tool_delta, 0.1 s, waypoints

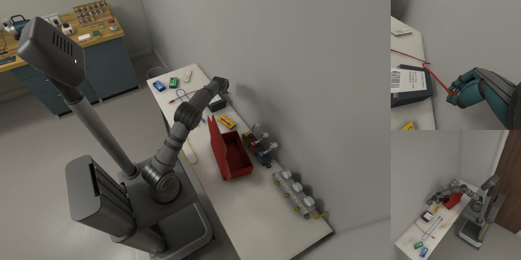R 122 835 863, 10 99 13, 40 -16 90, 7, tips 13 28 104, 20 47 106, 5 49 105. Base. Camera 1042, -5 82 58, 100 6 0

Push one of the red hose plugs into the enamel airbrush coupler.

R453445493509503479493t501517494i498492497m500492496 B500501500
